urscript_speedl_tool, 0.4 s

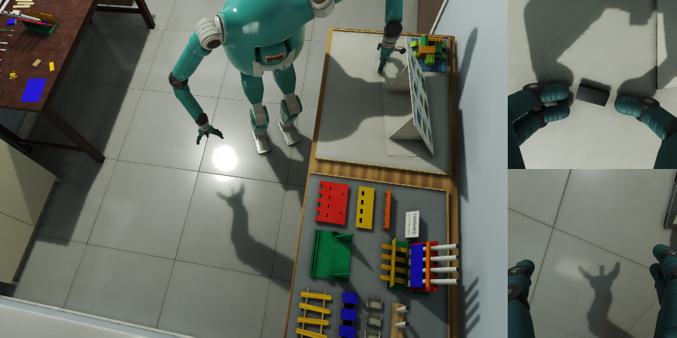R -466 1965 1084, -1 100 0, 96 1 28, 126, tips 0 -75 146, 12 74 147, -12 74 147. L 464 1518 1197, 0 100 0, -35 0 -94, 44, tips 0 31 130, 12 -30 131, -12 -30 131. Base. Camera 2304, -9 91 41, 99 10 0

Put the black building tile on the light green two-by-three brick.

speedl(in_tool([0.000, 0.000, 0.000, 0.00, 0.00, 0.00]), a=5) # right
rq_move(0) # right
set_thumb([0.000, 0.000, 0.000]) # right
set_index([0.000, 0.000, 0.000]) # right
set_middle([0.000, 0.000, 0.000]) # right
speedl(in_tool([0.000, 0.000, 0.009, 0.00, 0.00, 0.00]), a=5) # left
rq_move(175) # left
set_thumb([0.000, -0.012, -0.001]) # left
set_index([0.000, 0.010, -0.001]) # left
set_middle([0.000, 0.010, -0.001]) # left
set_base([0.000, 0.000, 0.000])
